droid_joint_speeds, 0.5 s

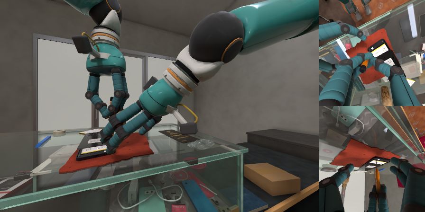R joints 113 70 -102 136 50 -41 -16, 439 -64 47, 56 46 -69, -64 77 0, 85, tips 0 -51 145, 12 51 147, -12 51 147. L joints 128 33 -101 76 -52 80 121, 468 -16 100, -1 -1 -100, 49 87 -1, 0, tips 0 3 144, 12 -6 146, -12 -6 145. Torso joints 484. Base. Head -22 0. Camera 191 -34 113, 92 -38 0, -38 -92 0

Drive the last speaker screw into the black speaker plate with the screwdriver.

[0.00, 0.00, 0.00, 0.00, 0.00, 0.00, 0.00, 0.33, 0.000, 0.000, 0.000, 0.000, 0.000, 0.000, 0.000, 0.000, 0.000, -0.15, -0.06, 0.21, -0.14, -0.18, 0.17, -1.53, 1.00, 0.000, 0.000, 0.000, 0.000, 0.000, 0.000, 0.000, 0.000, 0.000, 0.001, 0.000, 0.000, 0.000, 0.00, 0.00]
